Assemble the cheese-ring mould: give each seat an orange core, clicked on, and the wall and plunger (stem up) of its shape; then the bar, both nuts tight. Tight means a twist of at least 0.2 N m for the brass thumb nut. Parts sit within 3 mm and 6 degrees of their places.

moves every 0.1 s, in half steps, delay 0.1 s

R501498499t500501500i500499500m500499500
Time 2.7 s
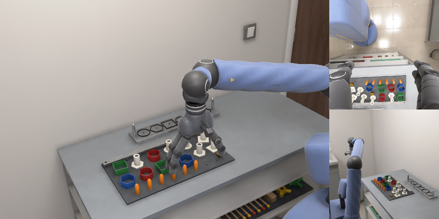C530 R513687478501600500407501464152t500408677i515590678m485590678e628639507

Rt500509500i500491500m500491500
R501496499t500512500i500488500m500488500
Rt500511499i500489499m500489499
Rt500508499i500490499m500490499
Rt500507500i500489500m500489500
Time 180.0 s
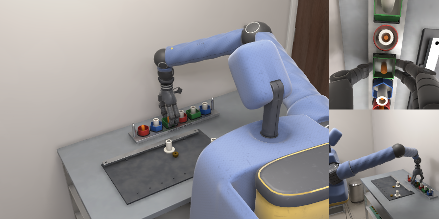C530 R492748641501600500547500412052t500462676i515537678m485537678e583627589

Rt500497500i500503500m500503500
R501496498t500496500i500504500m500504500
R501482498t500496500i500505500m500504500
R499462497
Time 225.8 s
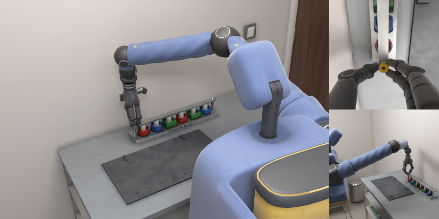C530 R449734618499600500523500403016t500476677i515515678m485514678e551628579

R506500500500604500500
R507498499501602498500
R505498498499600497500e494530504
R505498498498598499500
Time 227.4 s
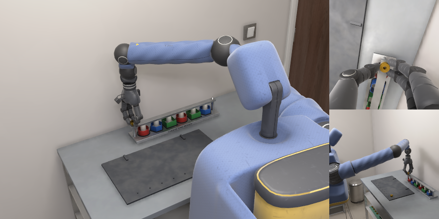C530 R449734618499600500444499583016t500479677i515518678m485516678e553638583

R503498499500504500500t500499500i500502500m500502500e493492495
R503496499t500498499i500503500m500503500
R501494498502474501500t500496499i500503499m500504500
R499496497503436499500t500493499i500507499m500510500
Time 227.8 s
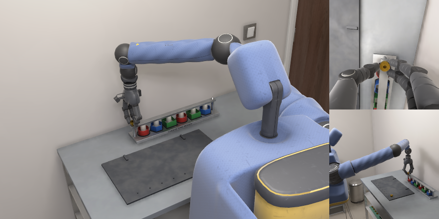C530 R450733618499600500444500583022t500476676i515522679m485519678e553635582

R499496497503408499500t500494500i500507499m500508500
R497496497500398500500t500498501e486474486
R497496497500398500500i500501500
R497496497502398501500
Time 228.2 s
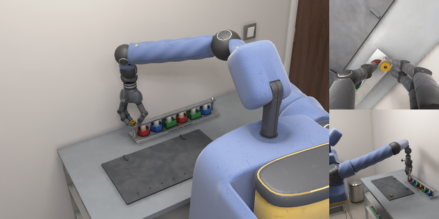C530 R450733618500600500406500535034t500471676i515528678m485527678e552631580

R499496497502398501500e486474486
R499498497502398501500
R499496497502396501500
R500498496500394500500e482470480
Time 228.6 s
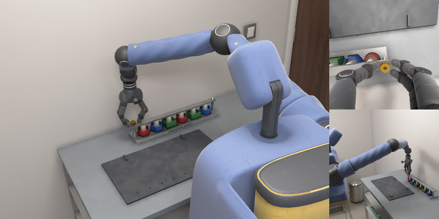C530 R450733618499600500412499452033t500472677i515527678m485527678e550622577

R499496497501394498500
R499496497502392501500
R499496497502390501500e484466476
R501498498502390501500
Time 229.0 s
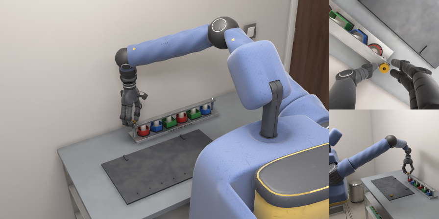C530 R450733618500600500475500403033t500472677i515527678m485527678e547613572

R498496495502388501500
R497496497502388501500e476468469
R499498497502390501500
R499498497502388501500
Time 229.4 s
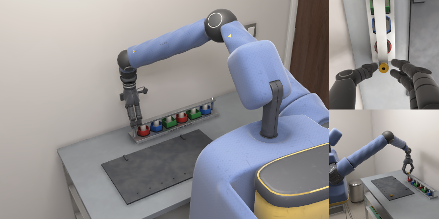C530 R450733618500600500554500416033t500472677i515527678m485527678e543605565

R499496497502390501500
R500496496502394501500e472476467
R499496497502398501500
R499496497502402501500e486496488
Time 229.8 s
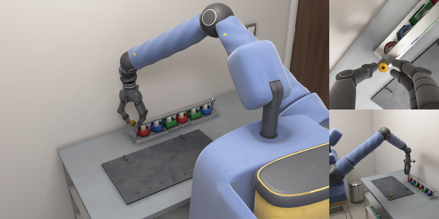C530 R450733618500600500596500471033t500472677i515527678m485527678e540599559

R499498497500404500500e497508503
R501500498500404500500e499512508
R501498498502404501500e498510506
R501498498502404501500e498508504
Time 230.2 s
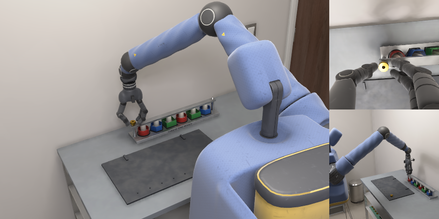C530 R450733618500600500587500550033t500472677i515527678m485527678e539598557

R499496497500402500500e496512505
R499496497500404500500e494510504
R499498497502404501500t500506500i500495500m500495500e494510504
R499498497502404501500e495508502
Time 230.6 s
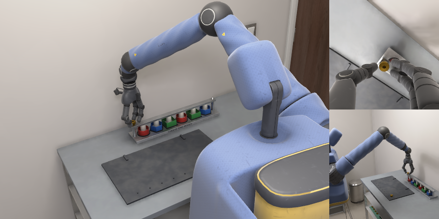C530 R450733618500600500540500591033t500472677i515527678m485527678e539598557

R499498497502414501500t500506500m500495500e494512504
R501500498500450500500t500506500i500495500m500494500
R501502498t500501499i500495500m500494500
Rt500500499m500494500
